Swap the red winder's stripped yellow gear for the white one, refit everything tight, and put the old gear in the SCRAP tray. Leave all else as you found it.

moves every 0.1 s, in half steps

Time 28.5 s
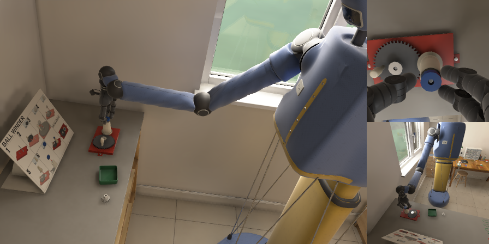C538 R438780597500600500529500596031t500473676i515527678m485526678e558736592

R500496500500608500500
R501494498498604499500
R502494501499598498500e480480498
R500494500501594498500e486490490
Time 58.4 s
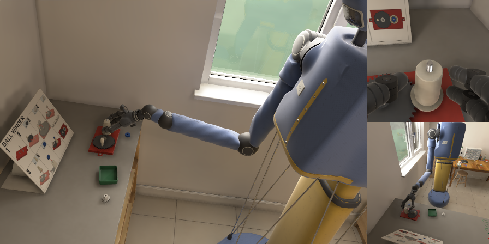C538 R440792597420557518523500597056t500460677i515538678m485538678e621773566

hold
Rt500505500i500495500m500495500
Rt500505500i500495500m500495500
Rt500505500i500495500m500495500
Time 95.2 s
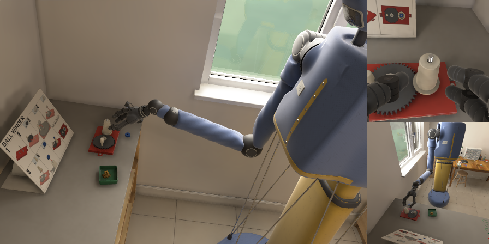C538 R449786595424563516515493599052t500462677i515536679m485536679e626774567

R538504511523468463500
R528510512524464461500
R522514511524460461500
R521512508524456461500
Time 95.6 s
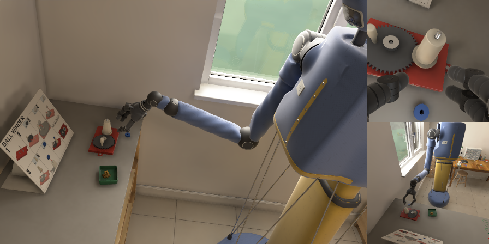C538 R457789597440579511484474595052t500462677i515537679m485536679e622772578

R519510506522454463500
R517512507522452463500
R513514506519448464500
R512514508517446465500
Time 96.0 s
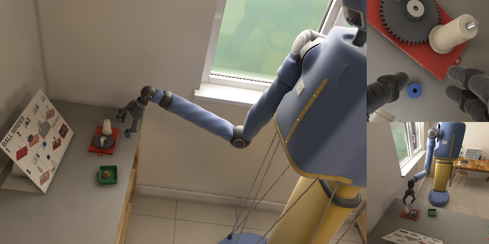C538 R461793599460591507444469577052t500462677i515537679m485536679e610770574

R511514505513446464500
R512514503510444465500
R512514503508442467500
R512514503505442468500
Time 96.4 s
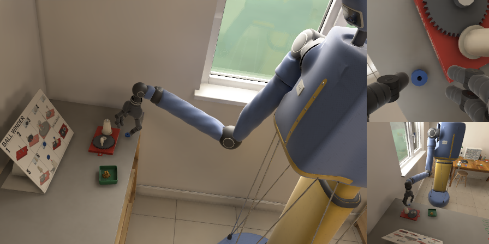C538 R463797600481598503411482543052t500462677i515537679m485536679e596765566

R511512505503442470500
R512512503500446471500
R508506502499466481500
hold
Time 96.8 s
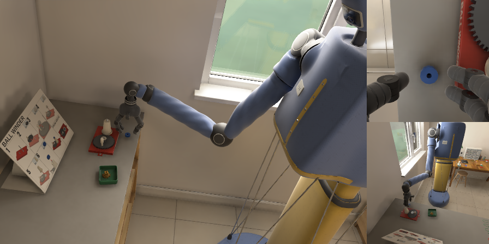C538 R466800601499600500400499507052t500462677i515537679m485536679e584759562

hold
hold
R501512498501514498500t500505500i500495500m500495500
R500526500501524498500t500506500i500494500m500494500
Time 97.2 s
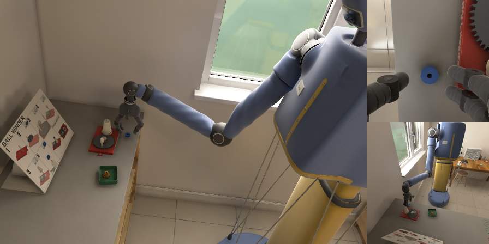C538 R466801601500600500401500511050t500463677i515536679m485536679e584759563

R502530501502520501500t500506500i500494500m500494500
R501522498501512502500t500503499i500497499m500497499
R501510498499506502500t500509498i500493498m500493498
R502500499t500504499i500497499m500497499
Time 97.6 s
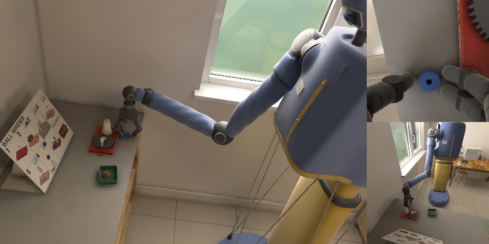C538 R466807602500600500402500522036t500470676i515528677m485529678e587760567

Rt500507498i500495499m500494499
Rt500497501i500502501m500502501
Rt500501501i500498501m500498501
Rt500502502i500497501m500497501
Rm500496500
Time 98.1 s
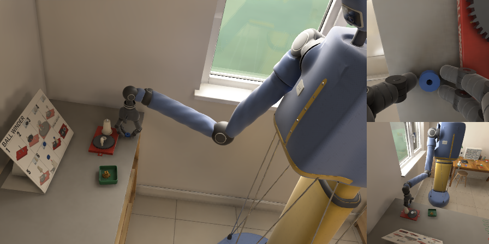C538 R466807601500600500402500522029t500474676i515525678m485525678e587760567

Rt500505500i500495500m500495500
Rt500506500i500495500m500495500
Rt500506500i500495500m500495500
Rt500501500i500499500m500499500
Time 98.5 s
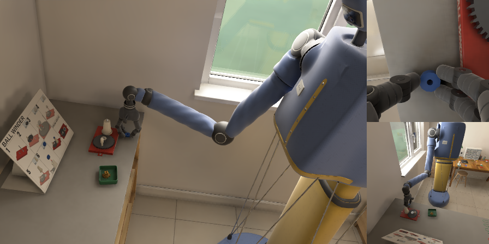C538 R466807601500600500402500522020t500479677i515521678m485521679e587760567

Rt500508497i500495498m500494498
Rt500515494i500490496m500489496
Rt500520491i500486494m500485494
R502494499500496500500t500518492
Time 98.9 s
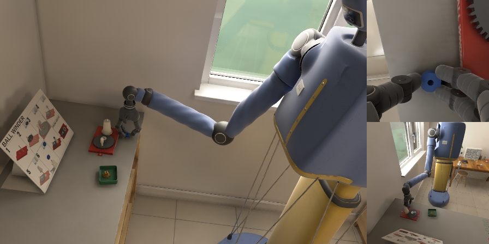C538 R466807601500600500402500522017t500481676i515519677m485520678e587760567

R502472499501478502500t500518492i500485495m500484494
R501446496503454505500e477486472
R501438496504430507500e470482460
R503442497506412508500
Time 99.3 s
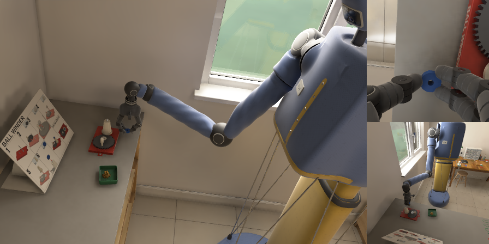C538 R466798601496600501401496489016t500481676i515519678m485520678e584758560

R503446497508404509500
R502444499510402507500
R503446497513402506500e460470453
R501446496513404506500
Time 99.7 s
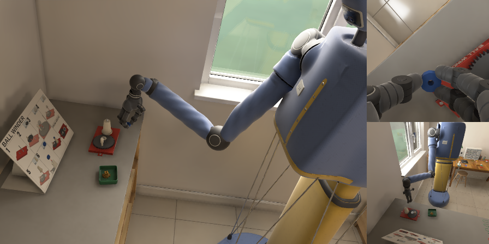C538 R466787601487599502436494424016t500481676i515519678m485520678e578754548

R501448496515410505500e472478469
R501450498515416505500e488490486
R492458498516418503500e489494503
R478468496515418498500e484492520
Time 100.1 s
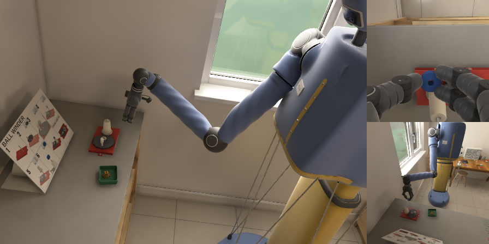C538 R465777601482598503497503400016t500481676i515519678m485520678e574751542

R462478493514414494500e476490539
R444490492512410489500e463482556
R432498490511408484500e450472564
R428500491508410486500e441460566
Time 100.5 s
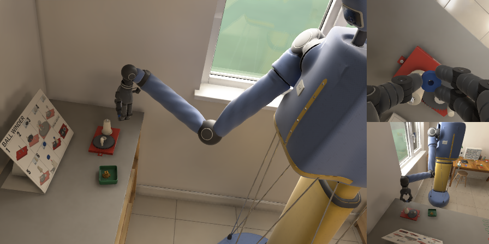C538 R453775600489599502562508422016t500481676i515519678m485520678e566746551

R428500489504408487500e436450562
R431498488502406486500e428438560
R443498489501422490500e435438551
R471496493499460496500e465464533
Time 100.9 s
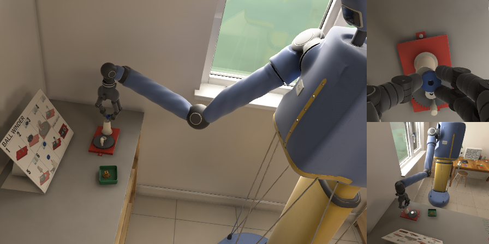C538 R438776598500600501597500478016t500481676i515519678m485520678e551734562

hold
hold
hold
R501496498499500502500
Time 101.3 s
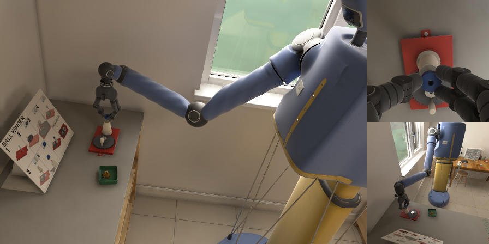C538 R437776598500600500598500482016t500481676i515519678m485520678e551733563

R500498500
R500502500e505506525
R502508499e510510528
R502512499
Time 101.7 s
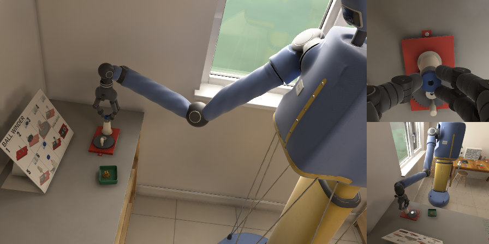C538 R437777598500600500598500482016t500481676i515519678m485520678e552734565

R503512497
hold
hold
R502498499499546502500
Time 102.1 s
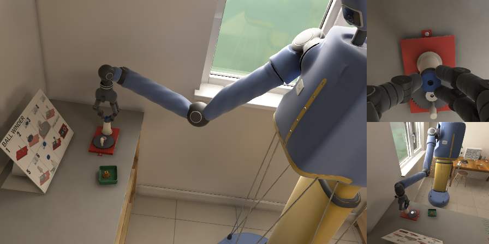C538 R437779598500600500598500482016t500481676i515519678m485519678e553735566

R504498501500592500500
R504498501500608500500
R504498499502610501500
R504498499502608501500
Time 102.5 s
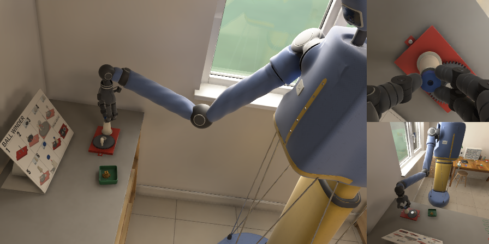C538 R437779599500600500558500419016t500481676i515519678m485519678e558740569

R504496499499608502500
R505496497499608502500
R505496497502610501500
R506496495502608501500
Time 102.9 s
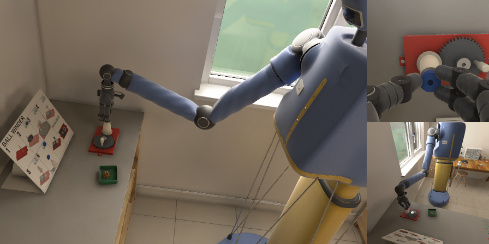C538 R438779599500600500477500403016t500481676i515519678m485519678e563744573

R504496495500606500500
R504496495500608500500
R504496495500608500500
R502496494500608500500
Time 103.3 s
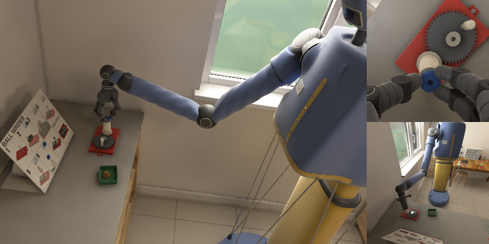C538 R439779598500600500413500452016t500481676i515518678m485519678e565745577

R502496494500608500500
R502496494500608500500
R500496494500606500500
R500494494500608500500
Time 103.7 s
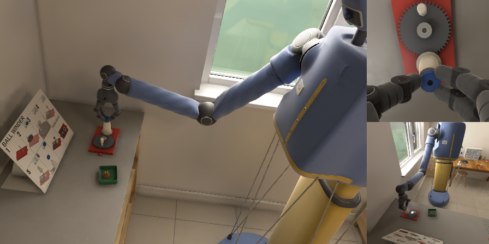C538 R439780597499600500405499533016t500480676i515518677m485519678e565744582

R497494495500608500500
R497494495498606499500
R497494495498608499500
R497494495501608498500
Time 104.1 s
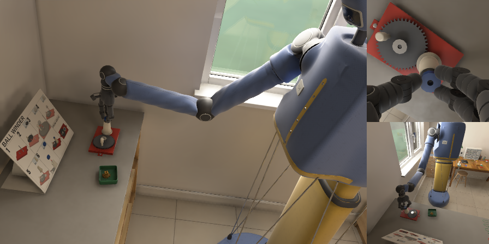C538 R438780597499600500461500592016t500481676i515518678m485519678e562741587

R497494497501606498500
R497494497498606499500e464464516
R497494497498606499500
R497494497498602499500
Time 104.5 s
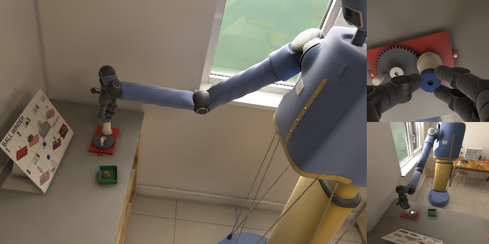C538 R437780597499600500542500591016t500481676i515518678m485520678e557735593

R497494497500596500500
R498494499499594498500e478480496
R498494499498592499500e487490488
R501494498500592500500e489494486
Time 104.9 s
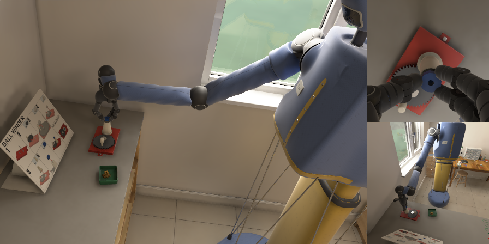C538 R437780598500600500592500538016t500481676i515519678m485520678e554731595

R501494498500594500500e492496485
R501494498498584499500e492496485
R501494496498548499500
hold
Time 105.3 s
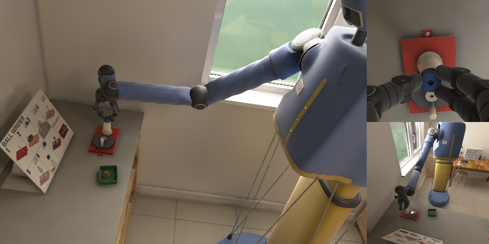C538 R437780598500600500598500481016t500481676i515519678m485520678e553731596

R501494496499500502500
hold
hold
R502494494t500512495i500490496m500488496
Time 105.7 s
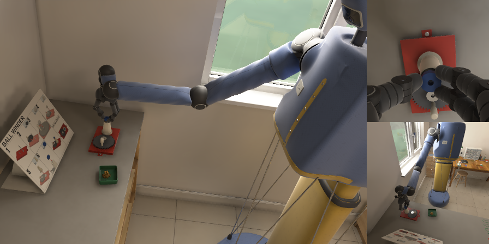C538 R437780598500600500598500480016t500481676i515519678m485520678e554731596

R504494493500496500500t500504499i500497499m500496499e501506484
R504494493500494500500t500499500i500501500m500501500e501506482
R502494494500490500500t500498500i500502500m500503500e497502482
R502494494500482500500t500498499i500504500m500504500
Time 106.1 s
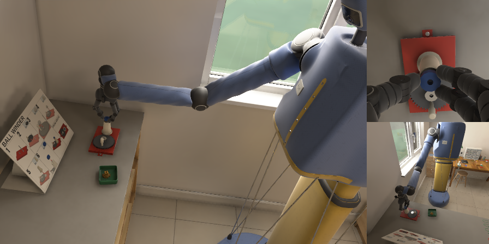C538 R437780598500600500599500485021t500478677i515521678m485522678e555732595

R502494494500466500500t500496500i500504500m500505500
R504494495500432500500t500494500i500506500
R503494497499402502500i500505500
R503496497499390502500i500502500
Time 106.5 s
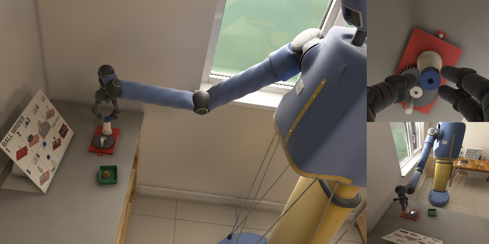C538 R437779597500600500591500542032t500472676i515527678m485526678e557736592

R504498495501388502500
R505496497501388502500
R507498498499388502500
R505496497499388502500
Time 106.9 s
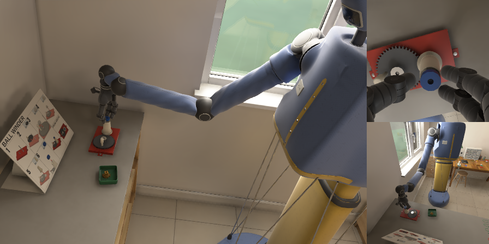C538 R438779597500600500526500597032t500472676i515527678m485526678e562741586

R504498499501388502500
R504498499501388502500
R504496499500388500500
R504494499500388500500
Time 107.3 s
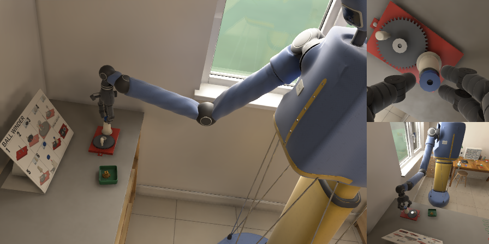C538 R438779597500600500442500581032t500472676i515527678m485526678e564744581

R504496499499390502500
R504498501499388502500
R504498501500388500500
R504496501502388501500
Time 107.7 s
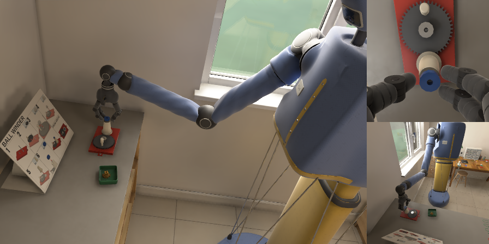C538 R439779598500600500400500508032t500472676i515527678m485526678e564745576

R502496501500390500500
R502496501500390500500
R500496500500390500500
R500496500500388500500
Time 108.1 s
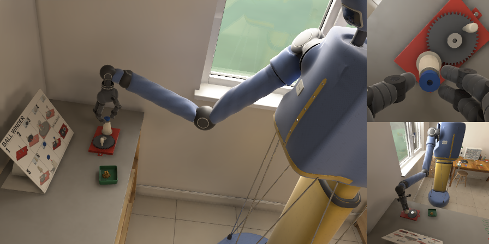C538 R438779598500600500430500429032t500472676i515527678m485526678e562743571

R500496500500388500500
R500496500500390500500
R501496498500388500500
R501498496500388500500
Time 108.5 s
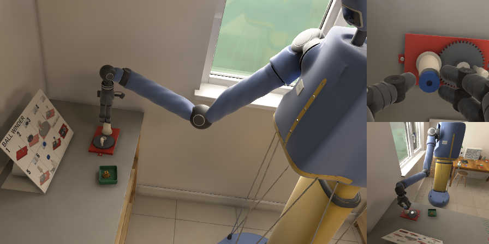C538 R438780598500600500509500400032t500472676i515527678m485526678e557739567

R499494498502388501500
R499496498502392501500
R501496496501398498500
R502496494501402498500
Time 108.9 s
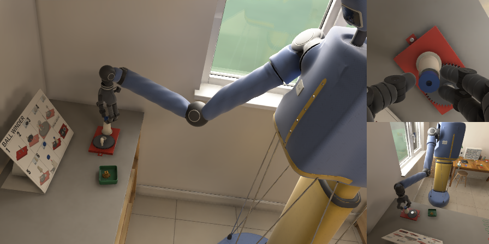C538 R437780598500600500580500439032t500472676i515527678m485526678e551733564

R499494496500404500500e485484510
R501494496500408500500e497496518
R504494499500408500500e499496516
R503496497502414501500e497496516
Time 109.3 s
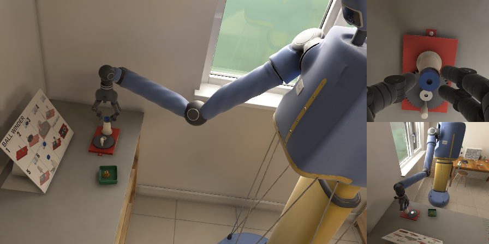C538 R437779598500600500600500507032t500472676i515527678m485526678e549732563

R503498497502446501500
hold
hold
hold
Rt500505500i500495500m500495500
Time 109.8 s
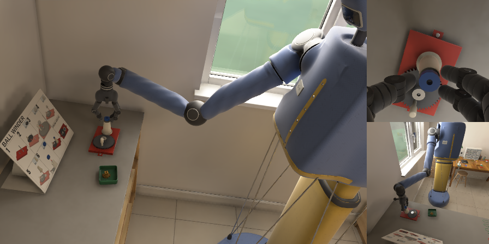C538 R437780598500600500597500522032t500472676i515527678m485526678e549731563

Re503504520
Ri500495500m500495500
Rt500505500i500495500m500495500
Rt500499500i500495500m500495500
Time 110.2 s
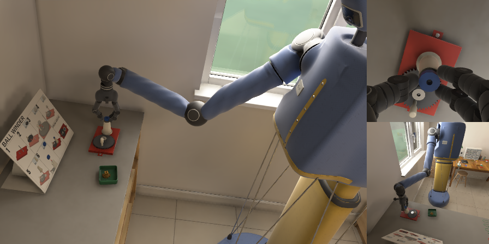C538 R437780598500600500598500522023t500476677i515521678m485521678e550732563

Rt500501500i500499500m500499500
Rt500508497i500495498m500495498
Rt500516494i500490496m500490496
Rt500520492i500486495m500485494
hold
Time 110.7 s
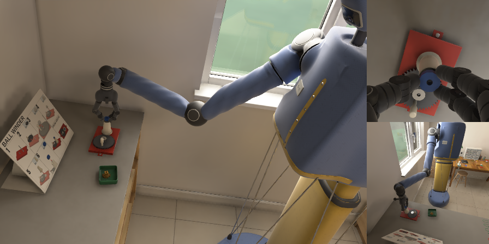C538 R437780598500600500598500522019t500478676i515520678m485519678e550732563

R502494499500520500500i500486495e508508521
R502494501500558500500
R504494501500584500500
R504494501499598502500
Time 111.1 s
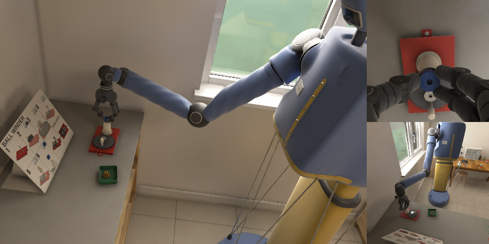C538 R437780598500600500597500475018t500479676i515519678m485518677e553736566

R504494501499606502500
R506494502500610500500
R506494502502610501500
R506494500502608501500
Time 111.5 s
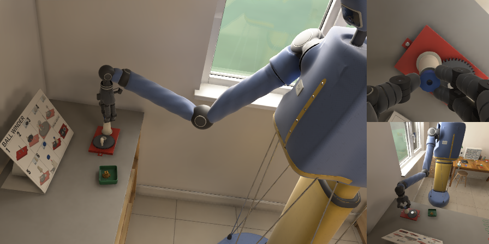C538 R437780598500600500547500412017t500479676i515518678m485518677e559741569

R506494500500608500500
R506492500500610500500
R504492499502610501500
R505494497502610501500
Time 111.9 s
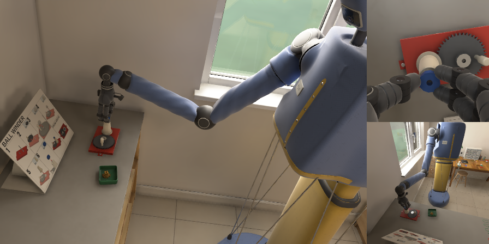C538 R438780598500600500465500406017t500479676i515518677m485519677e563744573

R505492497500606500500
R505492497500598500500
R505494497500592500500
R503492497500594500500
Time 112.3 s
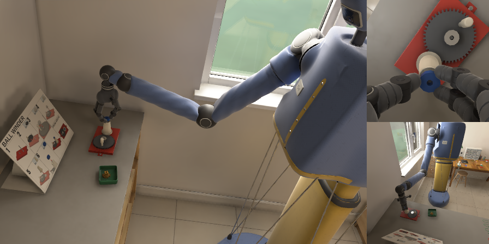C538 R438780598500600500411500455017t500479676i515518678m485519677e565745578

R503492497500602500500
R504492495500606500500
R504492495500608500500
R501492496500608500500
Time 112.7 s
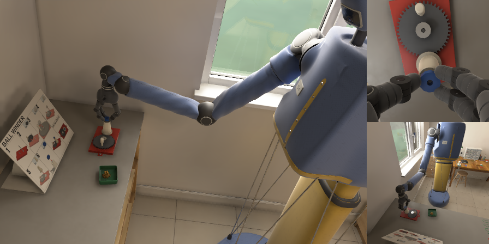C538 R439780598499600500406500535017t500480676i515518678m485519678e565744582

R501492496501606498500
R501492496501608498500
R499492496500608500500
R499492496500606500500
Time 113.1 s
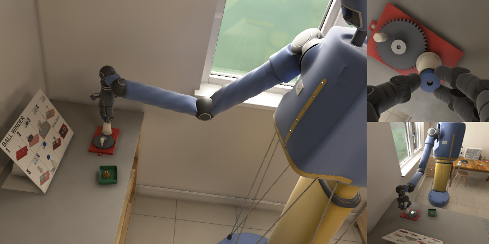C538 R438780597499600500464500593017t500480676i515518678m485519678e562741587

R499492496500608500500
R499492496501608498500
R499492496499606498500
R501492498498602499500
